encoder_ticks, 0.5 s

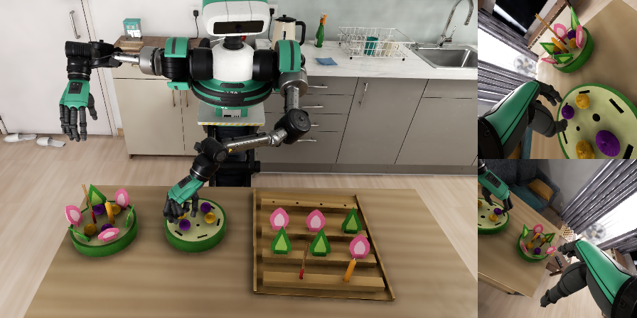R joints 101 107 -71 121 -88 75 -165, 392 -439 1092, 0 0 -100, 100 0 0, 96, tips 15 -12 123, 21 106 124, 4 106 125, -13 107 122, -28 104 102. L joints 74 1 -64 64 57 -63 -18, 588 -140 914, 18 8 -98, -35 94 1, 37, tips 15 -21 124, 24 -73 125, 6 -73 126, -10 -41 65, -21 -38 58. Torso joints 245. Base. Camera 1265 -19 1630, -80 4 -60, 2 100 3
3201,3266,1241,3425,1042,2898,174,96,15,-12,123,21,106,124,4,106,125,-13,107,122,-28,104,102,2894,2058,1320,2777,2702,1332,1838,37,15,-21,124,24,-73,125,6,-73,126,-10,-41,65,-21,-38,58,245,0,0,2048

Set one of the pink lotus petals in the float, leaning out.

3201,3267,1242,3425,1043,2898,173,96,15,-12,123,21,106,124,4,106,125,-13,107,122,-28,104,102,2867,2258,1377,2991,2688,1309,1985,37,15,-20,124,24,-73,125,6,-72,125,-10,-40,66,-21,-39,59,245,0,0,2048
